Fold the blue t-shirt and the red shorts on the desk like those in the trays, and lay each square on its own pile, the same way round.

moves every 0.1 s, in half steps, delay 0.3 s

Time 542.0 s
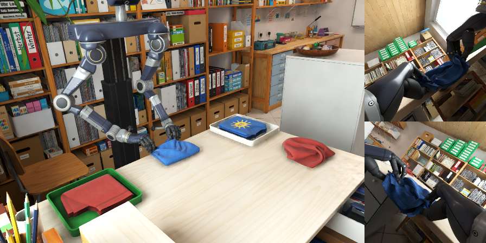C523 R453676579563574477569433474003t515535625i521553626m505555627r487547622l472549609e338611601 L478678602520551416488586550010t514458623i523443627m504424624r487437622l472436609e430621700

Ri498477490
Lm500501500r500503499
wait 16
R499498503 L503496501503500501500
R502492499 L504488500505500502500
R503484496499500503500 L505480497506500503500t506472487i497526489
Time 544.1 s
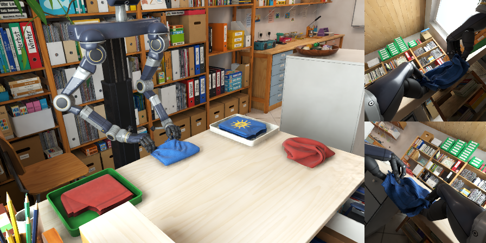C523 R453676579563574476569433474003t516535625i522553626m505555627r487547622l472549609e338611601 L478678602520551417488586550009t513459624i522443627m504425624r487438622l472438609e430621700

R506476494499500503500 L508474494508500502500t505473488i497525490m500499500
R506472494502500504500e507502492 L507472492510500502500t506472487l500501500
R508472494 L509472491510500502500t506471486i496526489m501500500r501503500
R508472494499500503500 L510472493511500503500m500501500
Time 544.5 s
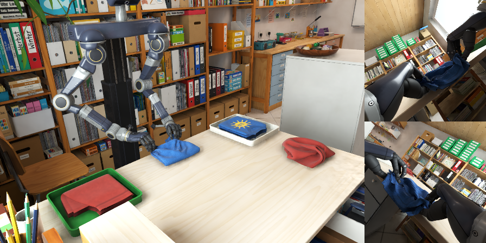C523 R453674578562575477570434474003t516535625i522553626m505554627r487547622l472549609e337610601 L479675601519556419487583554009t513459624i522444627m504425624r487439622l472438609e428620701

R508474494500500504500 L510472493513500502500t506470486
R508474494 L511474492513500502500t506470485
R508474494500500504500 L510474490511500503500t507470485m500502500l500501500
R510476493 L512474489511500503500t508469485i495526489r500502499
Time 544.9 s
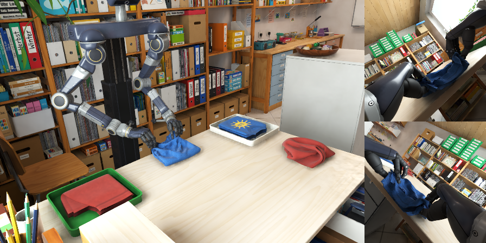C523 R455668576560577477572436473003t516535625i522553626m505554627r487547622l472549609e335609602 L481669599518563424485578561008t512458624i524445627m504425624r488440622l472439609e426618705

R510476493502500504500 L513476491513500502500m500502499
R510478493502500504500 L513478491513500502500i495525489
R511478494500500504500 L510480490513500502500
R507482496 L508484494510500502500e562522505
